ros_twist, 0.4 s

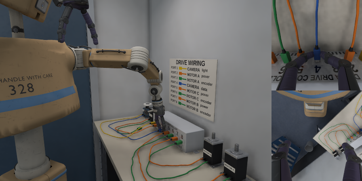R 265 40 1380, 5 0 -100, 0 100 0, 126, tips 0 -74 146, 0 74 147. L 344 560 906, 10 10 -99, -75 66 -1, 11, tips 0 15 145, 0 -12 146. Base. Camera 701 -428 1329, -46 87 -18, 89 46 -2

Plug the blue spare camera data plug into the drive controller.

right_twist: {linear: {x: -0.002, y: -0.002, z: 0.000}, angular: {x: 0.00, y: 0.00, z: 0.00}}
right_gripper: {position: 0.126}
right_thumb: {thumb_x: 0.000, thumb_y: 0.000, thumb_z: 0.000}
right_index: {index_x: 0.000, index_y: 0.000, index_z: 0.000}
left_twist: {linear: {x: 0.021, y: 0.025, z: 0.001}, angular: {x: 0.00, y: 0.00, z: 0.00}}
left_gripper: {position: 0.000}
left_thumb: {thumb_x: 0.000, thumb_y: -0.029, thumb_z: -0.024}
left_index: {index_x: 0.000, index_y: 0.036, index_z: -0.039}
cmd_vel: {linear: {x: 0.000, y: 0.000}, angular: {z: 0.000}}
